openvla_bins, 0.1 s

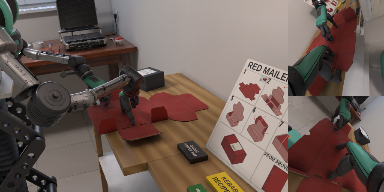R -59 78 1265, 14 90 40, -29 -35 89, 96, tips 14 -11 123, 23 104 125, 6 103 125, -10 40 66, -22 39 59. L -185 46 1411, 17 94 30, -79 -6 61, 31, tips 14 -14 108, 16 -78 108, 6 -44 74, -10 -40 66, -22 -39 60. Base. Camera 543, -8 -93 -36

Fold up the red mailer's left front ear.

128 128 128 128 128 128 221 128 128 128 128 128 128 128 128 128 128 128 128 128 128 128 128 126 127 128 128 128 76 128 128 128 128 128 128 128 128 128 128 128 128 128 128 128 128 128 128
